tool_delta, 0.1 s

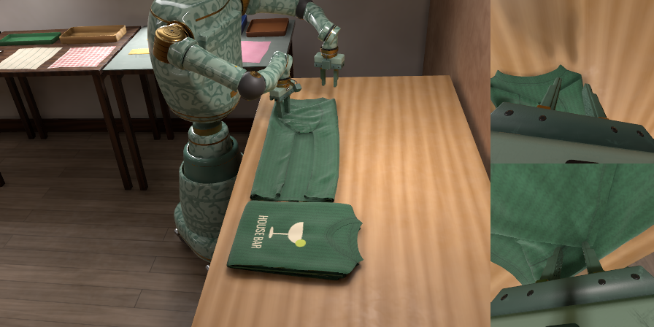R 60 967 1775, 0 100 0, -61 0 -79, 36. L 256 914 1893, 0 100 0, 89 0 -46, 39. Base. Camera 993, -5 56 83, 100 10 0

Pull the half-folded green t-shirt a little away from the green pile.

R486495494500500495500 L498502501500500517499 B500500500
